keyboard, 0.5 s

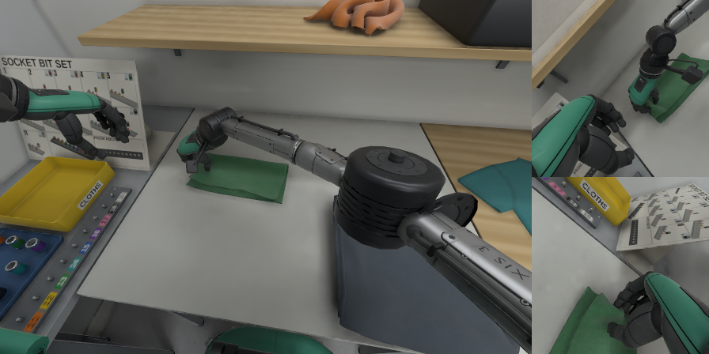R -200 454 432, 3 98 19, -94 -4 34, 23, tips 15 27 125, 20 65 125, 4 65 125, -13 65 122, -29 66 110. L -312 276 326, 3 100 7, -47 8 -88, 33, tips 15 -23 125, 21 -71 125, 4 -71 125, -12 -72 122, -27 -74 109. Base. Head 8 42. Camera 1285, -1 76 65, 100 2 0

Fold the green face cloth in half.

R> a1 r4 z32 thumb 0 -12 0 index 0 20 -1 middle 1 20 -1 ring 0 14 0 little 0 15 0 L> x1
